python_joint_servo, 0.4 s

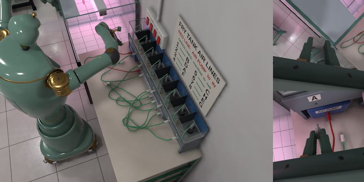R joints 99 18 -102 80 89 -97 127, 634 -127 129, 49 -26 -83, -48 -88 0, 11. L joints 122 53 -74 116 151 -134 115, 434 237 383, 35 0 -94, 1 -100 0, 26. Torso joints 316. Base. Camera -192 -944 1351, 41 33 -85, 64 -77 2
right.servo_j([1.733, 0.308, -1.780, 1.403, 1.552, -1.701, 2.208])
right.gripper.move(0.011)
left.servo_j([2.130, 0.929, -1.288, 2.033, 2.627, -2.344, 2.014])
left.gripper.move(0.026)
torso.move(0.316)
base.move(0.000, 0.000, 0.000)

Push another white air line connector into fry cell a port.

right.servo_j([1.710, 0.319, -1.757, 1.329, 1.509, -1.637, 2.112])
right.gripper.move(0.000)
left.servo_j([2.131, 0.928, -1.289, 2.033, 2.627, -2.345, 2.015])
